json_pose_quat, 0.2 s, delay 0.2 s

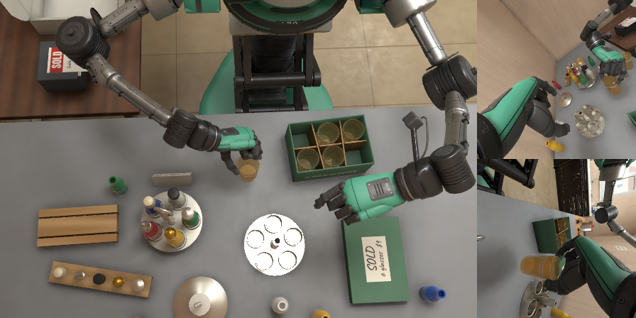R 460 -112 140, 49 31 -82, -53 85 1, 33, tips 15 12 125, 15 76 125, 6 44 63, -10 41 57, -22 41 52. L 597 51 315, 8 -28 -96, -16 94 -29, 45, tips 15 -5 124, 15 -88 125, 6 -43 74, -10 -40 66, -21 -39 60. Base. Camera 758 -156 1182, -28 2 -96, 4 100 1
{"right": {"position": [0.460, -0.112, 0.140], "rotation": [0.290, -0.263, 0.916, 0.087], "gripper": 0.033, "thumb": [0.015, 0.012, 0.125], "index": [0.015, 0.076, 0.125], "middle": [0.006, 0.044, 0.063], "ring": [-0.010, 0.041, 0.057], "little": [-0.022, 0.041, 0.052]}, "left": {"position": [0.597, 0.051, 0.315], "rotation": [0.026, -0.085, 0.986, -0.143], "gripper": 0.045, "thumb": [0.015, -0.005, 0.124], "index": [0.015, -0.088, 0.125], "middle": [0.006, -0.043, 0.074], "ring": [-0.010, -0.040, 0.066], "little": [-0.021, -0.039, 0.060]}, "base": [0.000, 0.000, 0.000]}

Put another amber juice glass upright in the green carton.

{"right": {"position": [0.449, -0.041, 0.205], "rotation": [0.285, -0.307, 0.902, 0.101], "gripper": 0.018, "thumb": [0.015, 0.025, 0.123], "index": [0.016, 0.064, 0.124], "ring": [-0.010, 0.043, 0.056], "little": [-0.021, 0.042, 0.051]}, "left": {"index": [0.015, -0.089, 0.125], "little": [-0.021, -0.039, 0.059]}}
